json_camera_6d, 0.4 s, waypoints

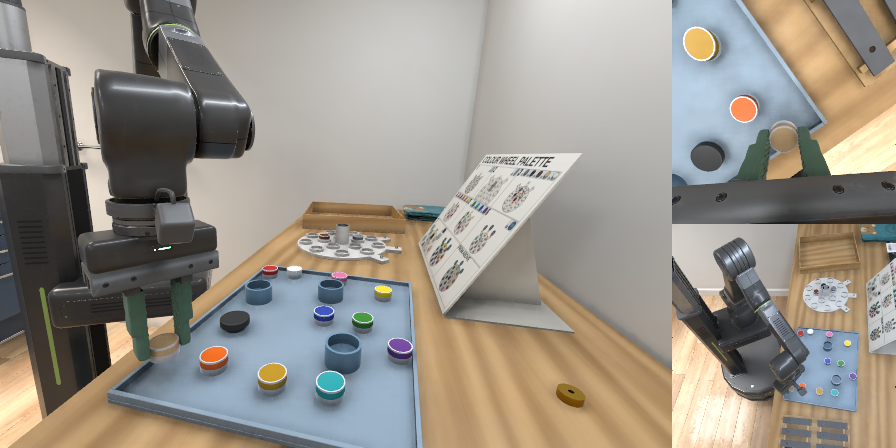R -186 123 329, -4 97 22, -69 13 -71, 29. Camera 249, 5 -97 -22
{"arm": {"position": [-0.186, 0.123, 0.329], "rotation": [0.723, 0.181, -0.667, -0.690, 0.130, -0.712], "gripper": 0.029}}

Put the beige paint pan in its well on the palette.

{"arm": {"position": [-0.186, 0.115, 0.327], "rotation": [0.723, 0.181, -0.667, -0.690, 0.130, -0.712], "gripper": 0.000}}
